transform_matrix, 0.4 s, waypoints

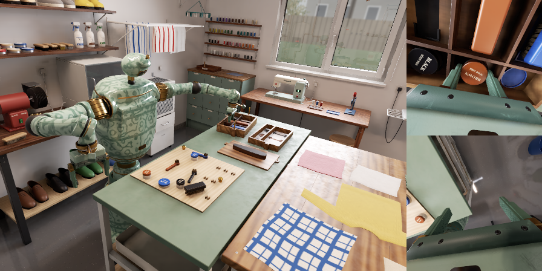R 432 -527 174, 1 0 -100, -21 -98 0, 110. L 402 684 33, 0 0 -100, 14 -99 0, 54. Base. Camera 1200 -996 757, -48 77 -42, 83 55 7
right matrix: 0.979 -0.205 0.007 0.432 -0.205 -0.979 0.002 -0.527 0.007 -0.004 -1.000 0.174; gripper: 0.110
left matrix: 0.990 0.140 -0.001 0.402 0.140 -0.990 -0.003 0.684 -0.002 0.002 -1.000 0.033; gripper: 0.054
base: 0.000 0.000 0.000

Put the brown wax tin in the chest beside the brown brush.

left matrix: 0.990 0.140 -0.001 0.402 0.140 -0.990 -0.003 0.684 -0.001 0.003 -1.000 0.027; gripper: 0.046
